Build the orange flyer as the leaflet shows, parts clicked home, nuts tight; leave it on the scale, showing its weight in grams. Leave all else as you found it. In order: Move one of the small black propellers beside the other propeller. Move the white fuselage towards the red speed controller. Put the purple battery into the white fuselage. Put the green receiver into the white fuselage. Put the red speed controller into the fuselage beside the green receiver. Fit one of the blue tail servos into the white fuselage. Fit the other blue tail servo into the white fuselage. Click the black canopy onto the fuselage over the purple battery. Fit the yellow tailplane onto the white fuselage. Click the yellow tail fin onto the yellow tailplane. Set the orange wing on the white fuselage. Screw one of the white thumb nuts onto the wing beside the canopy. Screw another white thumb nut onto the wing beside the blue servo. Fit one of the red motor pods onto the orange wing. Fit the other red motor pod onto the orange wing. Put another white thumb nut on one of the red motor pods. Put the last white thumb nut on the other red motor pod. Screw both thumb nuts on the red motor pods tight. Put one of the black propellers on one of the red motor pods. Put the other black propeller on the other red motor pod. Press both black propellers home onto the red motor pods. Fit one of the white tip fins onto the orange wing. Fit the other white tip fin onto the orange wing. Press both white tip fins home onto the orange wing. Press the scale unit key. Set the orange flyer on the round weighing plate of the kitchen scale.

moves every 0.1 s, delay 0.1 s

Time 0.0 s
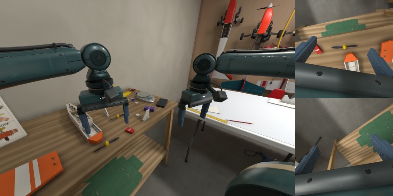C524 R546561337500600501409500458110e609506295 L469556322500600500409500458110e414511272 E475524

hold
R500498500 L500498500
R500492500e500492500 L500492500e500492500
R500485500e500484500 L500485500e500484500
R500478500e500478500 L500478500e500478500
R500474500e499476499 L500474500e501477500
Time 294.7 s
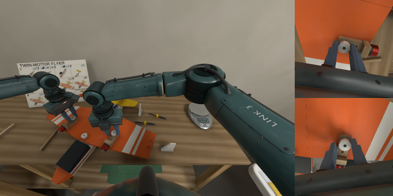C537 R464600318500600500600500504026e537532312 L406600340500600501460500409024e376531272 E500538

R499500500502563501500 L501500499500563500500
R499500500502563501500e498493498 L501501499500563500494e499501500
R499500500502563501494 L501500499500563500500
R499500500501564501500 L501500499500563500500
R499500501501563501500e498492498 L501500500500563500500e500501500
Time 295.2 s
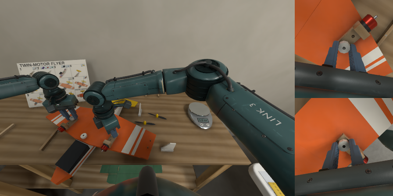C537 R464599318500600500551500414023e537529311 L406600340500600500400500491023e376531272 E500538

R499500501502563501500 L500501500500563500500
R500500501502563500500 L500500500500563500500
R500500500501563501500e498491498 L500500499500563500500e500500500
R501500501502563501500 L500500500501563501500
R501500500502562500500 L499500500501562501500
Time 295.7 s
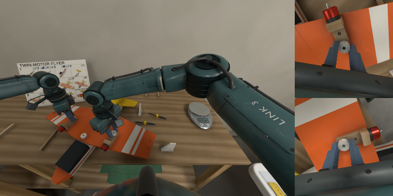C537 R464600318500600500444499417023e536525310 L406600339501600499450501586023e376532272 E500538

R501500500502562500500e496490496 L499501500501562500500e500501500
R500500500502563500500 L499501500500562500500
R501500500502563500500e495488495 L499500501501563500500
R501500500501563500500 L499500501501563500500
R501500500501562500500e494488494 L499500501501563500500e499500500
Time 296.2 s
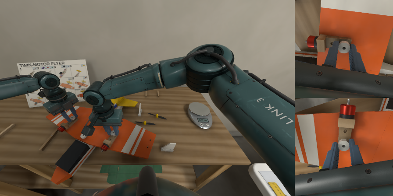C537 R464599318500600500401500514023e534520309 L406600339500600499556501583023e376532273 E500538

R501500501502562500500 L499500500501562501500
R501500501502559500500 L500500501501558500500
R501500500501538500500 L500500500500538500500
R500500500500515500500 L500500500500515500500
hold
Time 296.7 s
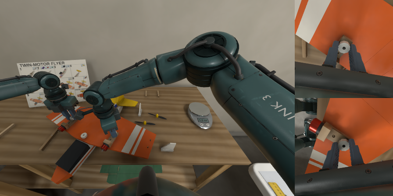C537 R464600318500600500457500590023e532516306 L406600340500600499600500499023e376533272 E500538

hold
R500500500500475499512e500501501 L500500500500475500511e501497499
R500500501500450499500 L500500500500450499500
R500500501499438499500e504510505 L500500500500439499500
R500500501498438499500 L500501500500438499500
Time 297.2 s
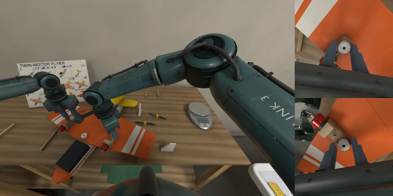C537 R464600318501600500431500572035e533517307 L406600340500600499595500530034e376533272 E500538

R499500501498438499500e503510504 L501500501500437500500e502497501
R499501501498437499500 L501500500499437500500
R499500501499437499500 L500499500499438499500
R500500501499438499500e503508503 L499500500500438499500e500498499
R499500500499438499500 L500499501500437500500
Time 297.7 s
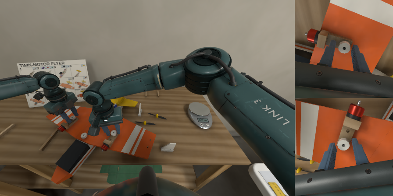C537 R464600319501600501405501470035e535523309 L406600340501600499514500599034e376532272 E500538

R499500500498437499500e502507502 L501499501500437500500
R499501500498437499500 L500500500500438499500
R499501500499437499500e502507502 L499500500500438499500
R499500499499437499500 L499500500499437499500
R500500499499438499500e501505501 L500499500499437500500e500497501
